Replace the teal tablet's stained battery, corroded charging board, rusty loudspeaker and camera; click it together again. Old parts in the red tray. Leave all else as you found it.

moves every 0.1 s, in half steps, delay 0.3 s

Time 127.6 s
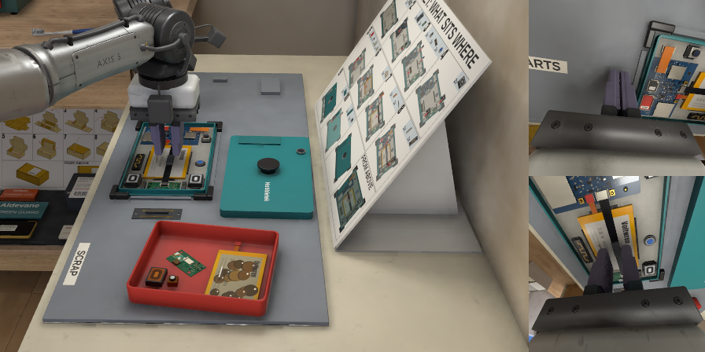C532 R465618457500600500600500492016e414569394 L466622498530595499498500400001e412567569

R498496458500568500500 L503490439
R500500459500568500500 L506496427500498500500
R500504459500568500500 L506504427
R500500459500568500500 L504506435
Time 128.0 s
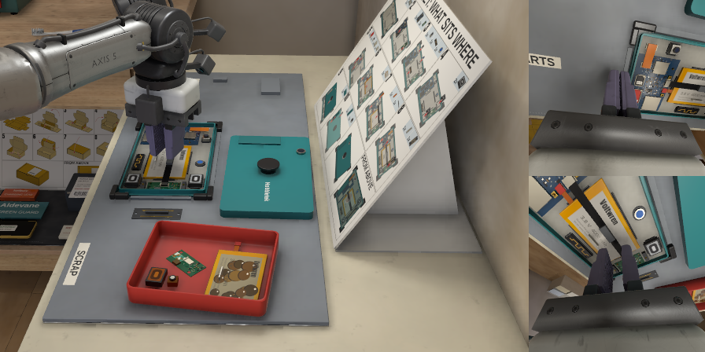C532 R465617450500600500588499453016e413567386 L466618492530596499498500400001e417565563

R500500461500568500500 L501508453
R500500461500568500500 L501506469
R500502459500564502500 L501504486
R498504458500558502500
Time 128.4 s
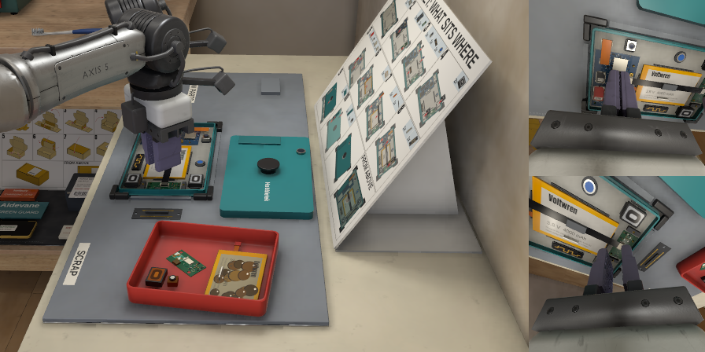C532 R466617441500600499554499416016e412568379 L467619477529596500499500400001e423567552

R498510458500546500500
R500514459500534500500e492502467
R500514467500518500500
R500512475500508500500
